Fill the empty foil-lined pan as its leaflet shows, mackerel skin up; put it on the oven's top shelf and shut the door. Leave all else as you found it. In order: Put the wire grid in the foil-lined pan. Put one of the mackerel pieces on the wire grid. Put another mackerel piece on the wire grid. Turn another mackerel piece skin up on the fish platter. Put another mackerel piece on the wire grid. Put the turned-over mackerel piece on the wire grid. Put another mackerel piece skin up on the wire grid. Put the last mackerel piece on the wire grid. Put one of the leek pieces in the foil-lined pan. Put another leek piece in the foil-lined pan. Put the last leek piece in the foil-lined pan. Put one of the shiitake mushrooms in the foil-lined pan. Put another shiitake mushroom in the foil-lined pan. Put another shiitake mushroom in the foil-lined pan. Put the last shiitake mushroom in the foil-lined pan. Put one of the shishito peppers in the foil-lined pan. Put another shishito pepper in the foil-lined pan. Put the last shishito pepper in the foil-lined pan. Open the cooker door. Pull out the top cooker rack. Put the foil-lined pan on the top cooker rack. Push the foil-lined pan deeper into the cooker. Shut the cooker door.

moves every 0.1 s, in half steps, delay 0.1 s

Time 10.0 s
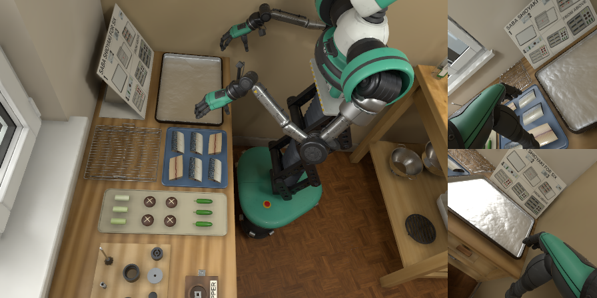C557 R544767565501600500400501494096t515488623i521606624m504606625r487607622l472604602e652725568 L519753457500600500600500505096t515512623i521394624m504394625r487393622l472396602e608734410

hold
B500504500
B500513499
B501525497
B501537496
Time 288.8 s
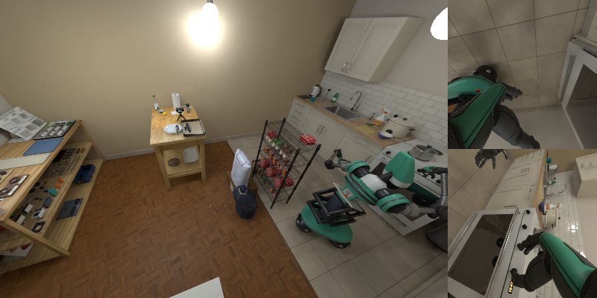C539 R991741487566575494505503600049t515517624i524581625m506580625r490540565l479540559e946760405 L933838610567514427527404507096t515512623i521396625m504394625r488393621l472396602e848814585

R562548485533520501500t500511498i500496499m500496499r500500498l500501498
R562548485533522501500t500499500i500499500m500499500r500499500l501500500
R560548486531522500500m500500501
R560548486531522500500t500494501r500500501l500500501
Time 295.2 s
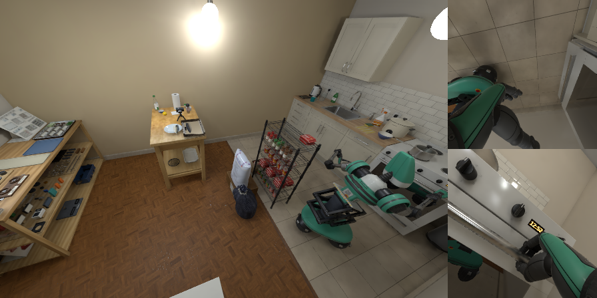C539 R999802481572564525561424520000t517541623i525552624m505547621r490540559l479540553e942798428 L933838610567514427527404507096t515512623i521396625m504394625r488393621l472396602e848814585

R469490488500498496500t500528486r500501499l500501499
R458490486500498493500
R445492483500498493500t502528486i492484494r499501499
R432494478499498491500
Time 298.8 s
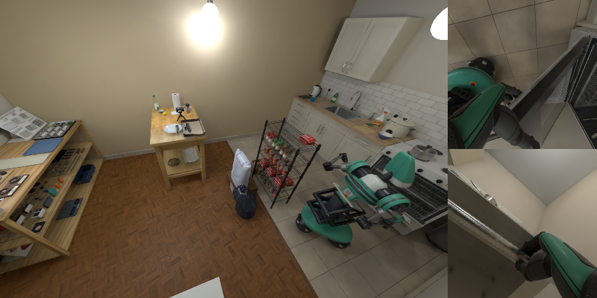C539 R977854449591526532524403508000t518542623i524553625m506546621r490543556l478542551e851838416 L938838590567514428527404506096t515512623i521396625m504394625r488393621l472396602e841817580

R482502494i498489496m500496498e492494484
R482502494502500499500e491494485
R482500494 Li501500500
Rt502530483i497489496m499494497
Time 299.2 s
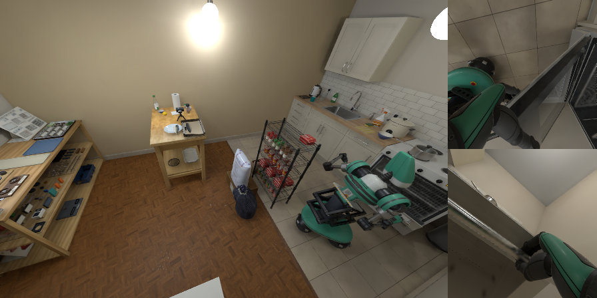C539 R975856448592524532523403508000t518542623i525554625m506546622r490543556l478542551e851837414 L938838590567514427527404507096t515512623i520393624m504394625r488393621l472396602e841817580

Li502503501
Rt502528485i495483492m499493495
Li502504502
hold
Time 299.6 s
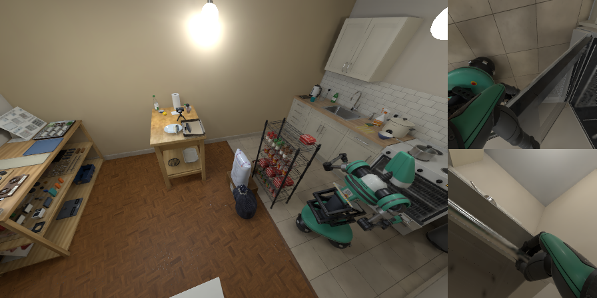C539 R975856448592524532523403507000t518542623i525553625m504545621r490543556l478542551e851837413 L938838590567514428528404507096t515512623i520392623m504394625r488393621l472396602e841817580

R497498499500500500500 Li503504502
Li503505502
hold
Li502507503
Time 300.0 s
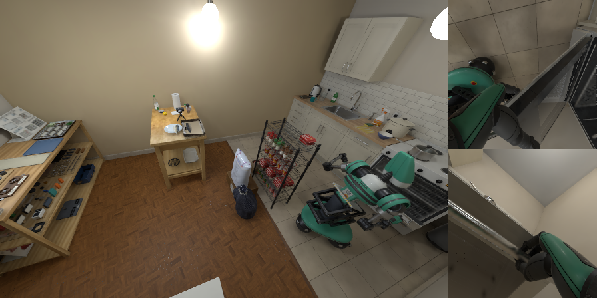C539 R975856448592523532522403507000t518542622i525552624m504545620r490543556l478542551e852838413 L938838589567514427528404507096t515512623i521391623m504394625r488393621l472396602e841817580

R500498500500500500500 Li502507503
Li502508503
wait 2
Rt501521490i495489495m501496498 Li501508503
Rt500507497i498496498m501499499
Rt500499500i501500500m500501500 Li501509503
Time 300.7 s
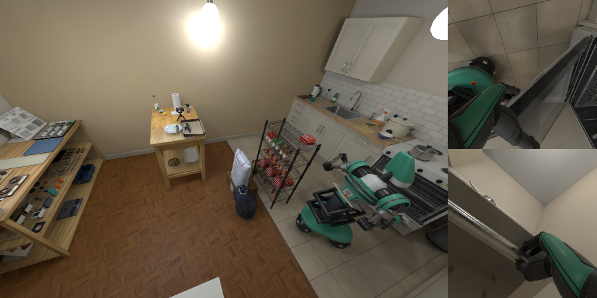C539 R975856448592523532522403506000t518543622i525552624m504545620r490543556l478542551e852838414 L937838589567514427528404507096t515512623i521393624m504394625r488393621l472396602e841817580

Ri501501500
Rt500499500i501502500m499502500
Rt500499500i500502500m499503500
Rt499493500i500508500m499510502r500499502l500499502 Li501509503
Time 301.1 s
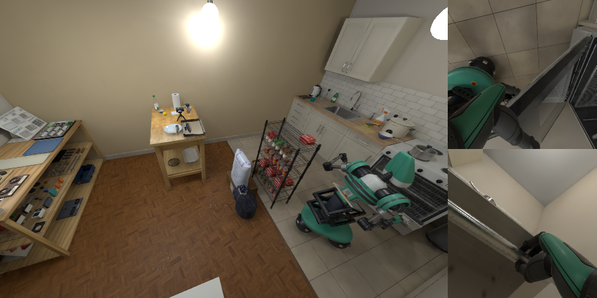C539 R976856448592523532522403507000t518540623i525554624m504546620r490543556l478542551e852838414 L937838589567514428528404507096t515512623i521393624m504394625r488393621l472396602e841817580

Rt498484501i500514501m499518504r500499504
Rt498482501i499515501m501520504r500497505l501498505
Rt499489502i499511501m503515503r500499506l500499504 Li501510503
Rt499496501i499505500r500500504l500500503
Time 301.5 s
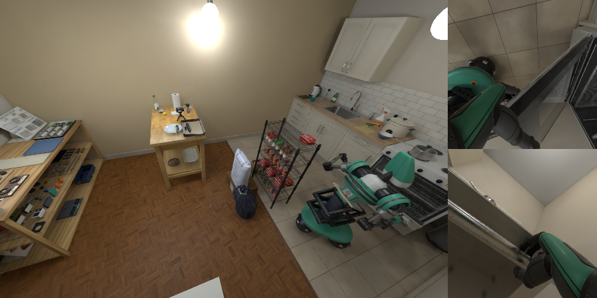C539 R976856449592523532522403507019t516529623i526564625m502560623r490542559l478541553e852838414 L937838589567514428528404507096t515512623i521393624m504394625r488393621l472396602e841817580

Ri499502500m502503500r500501503l500500502
Rr500500502
Rm501501500r500500502l501500501 Li502508503
R494498499l501500501
R473492491498500501500r500499502e476488480
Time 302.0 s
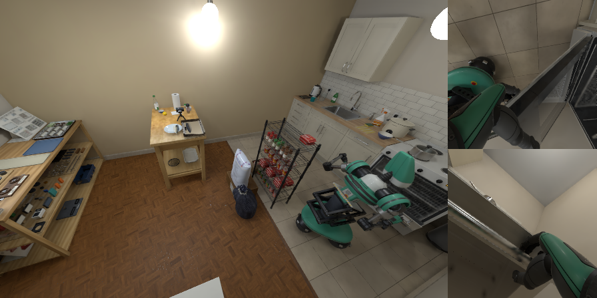C539 R975856448592523532522403507036t515521625i524572625m506572625r490541565l478540558e852838414 L937838589567514428528404507096t515512623i521394624m504394625r488393621l472396602e841817580

R452484483l500499501e457478461
R438480480e449470452
R435482479e449466459
R436482476e448464469
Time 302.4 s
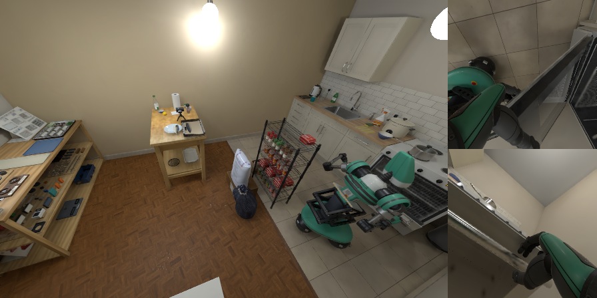C539 R967854446592525532523403508036t515521625i524572625m506572625r490540567l478539559e844834407 L937838589567514428528404507096t515512623i521394624m504394625r488393621l472396602e841817580

R437482478e448464481 Li501509503
R442484479e453466485
R452486483e462468488 L504492500
R472492489e479480492 L500496500505502497500
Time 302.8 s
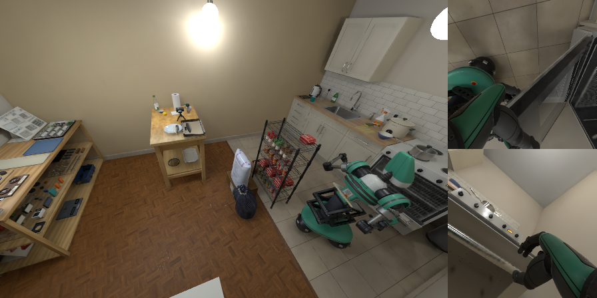C539 R955850441592525531523403508036t515521625i524572625m506572625r490540567l478539559e834826402 L937838589567514428528404507096t515512623i521395624m504394625r488393621l472396602e841817580

Re492494498 L493502497507504496500
L486514492507504496500
R500500500 L479524489508504497500
L470538486509506499500i500501500
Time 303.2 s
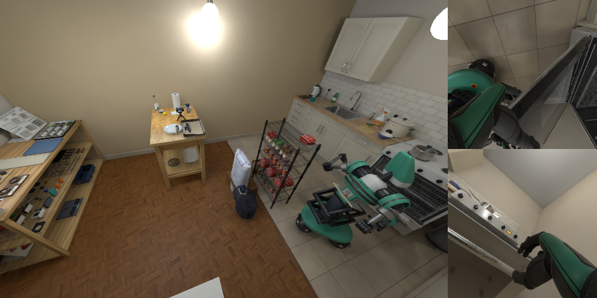C539 R951850440592524532523403508036t515521625i524572625m506572625r490540567l478539559e831824401 L936840589566515427526404504096t515512623i522400626m504394625r488393621l472396602e840818578

L463548483509508499500i499494498
L460558480511508498500i499492498
L459562479512508497500i499491497
L456568478513510499500i500493498
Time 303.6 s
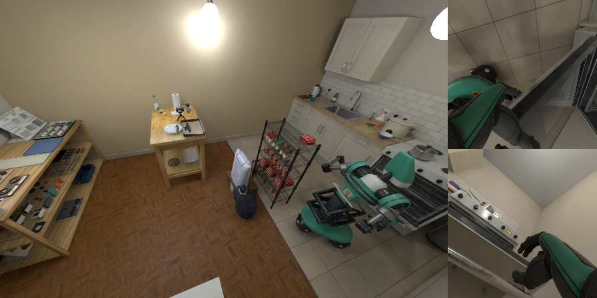C539 R951849440592524532523403508036t515521625i524572625m506572625r490540567l478539559e831824401 L930848586564518425525403498096t516512623i521401626m504394625r488393621l472396602e834819573

L456572478515510498500i500497499
L460576480515510498500i501502501
L461578479515508498500i501504502
L464580480515508498500i501504502
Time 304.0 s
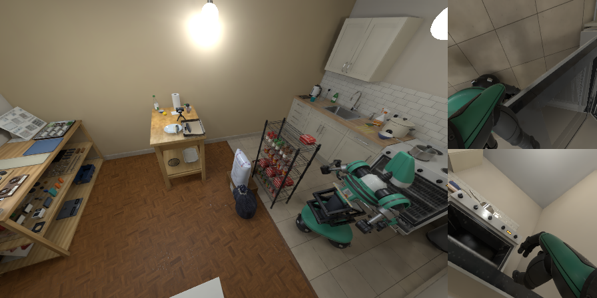C539 R951849440592524532523403508036t515521625i524572625m506572625r490540567l478539559e831824401 L921862581559524423523403488096t516512623i520390622m504394625r488393621l472396602e827819566

L466580479517508497500i501504502
L471582480518508498500i501506502
L471584480518508498500
L474586481517508497500i501505502
